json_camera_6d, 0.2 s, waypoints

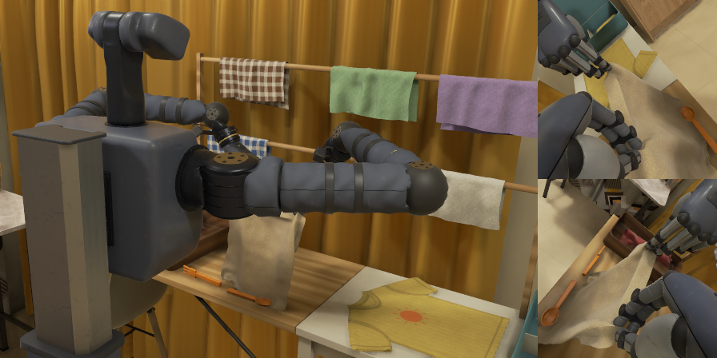R 79 76 1294, -3 96 28, -83 -18 52, 0, tips 16 45 122, 23 57 125, 6 53 124, -10 43 56, -22 42 51. L -70 41 1389, -3 96 28, -83 -18 53, 0, tips 17 -43 123, 24 -56 125, 6 -53 124, -10 -43 56, -22 -41 51. Base. Camera 680, 4 -96 -28
{"right": {"position": [0.079, 0.076, 1.294], "rotation": [-0.553, 0.214, -0.805, -0.832, -0.181, 0.524], "gripper": 0.000, "thumb": [0.016, 0.045, 0.122], "index": [0.023, 0.057, 0.125], "middle": [0.006, 0.053, 0.124], "ring": [-0.010, 0.043, 0.056], "little": [-0.022, 0.042, 0.051]}, "left": {"position": [-0.070, 0.041, 1.389], "rotation": [-0.561, 0.217, -0.799, -0.827, -0.185, 0.531], "gripper": 0.000, "thumb": [0.017, -0.043, 0.123], "index": [0.024, -0.056, 0.125], "middle": [0.006, -0.053, 0.124], "ring": [-0.010, -0.043, 0.056], "little": [-0.022, -0.041, 0.051]}, "base": [0.000, 0.000, 0.000]}

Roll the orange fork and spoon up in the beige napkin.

{"right": {"position": [0.079, 0.066, 1.292], "rotation": [-0.553, 0.213, -0.806, -0.833, -0.181, 0.523], "gripper": 0.000, "thumb": [0.017, 0.054, 0.118], "index": [0.022, 0.051, 0.122], "middle": [0.006, 0.049, 0.122], "ring": [-0.010, 0.043, 0.056], "little": [-0.021, 0.041, 0.051]}, "left": {"position": [-0.071, 0.033, 1.387], "rotation": [-0.556, 0.216, -0.802, -0.830, -0.183, 0.526], "gripper": 0.000, "thumb": [0.017, -0.055, 0.118], "index": [0.022, -0.048, 0.122], "middle": [0.006, -0.047, 0.121], "ring": [-0.011, -0.043, 0.056], "little": [-0.021, -0.041, 0.052]}, "base": [0.000, 0.000, 0.000]}
